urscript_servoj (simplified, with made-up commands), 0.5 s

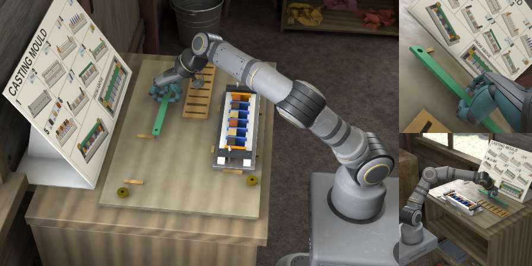R joints 159 -41 111 81 70 59 -55, 578 -169 25, 3 3 -100, 100 -5 3, 7, tips 15 25 90, 15 51 92, 6 38 53. Torso joints 359. Base. Camera 348 1082 1112, 8 -72 -69, -99 -10 -1
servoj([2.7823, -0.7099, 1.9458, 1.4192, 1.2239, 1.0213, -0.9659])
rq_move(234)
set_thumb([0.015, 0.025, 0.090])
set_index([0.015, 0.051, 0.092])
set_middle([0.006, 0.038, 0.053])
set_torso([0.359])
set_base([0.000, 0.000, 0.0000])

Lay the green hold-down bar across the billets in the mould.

servoj([2.4078, -0.4681, 1.6338, 1.5721, 0.9823, 1.0743, -0.8785])
rq_move(255)
set_thumb([0.015, 0.031, 0.088])
set_index([0.016, 0.044, 0.088])
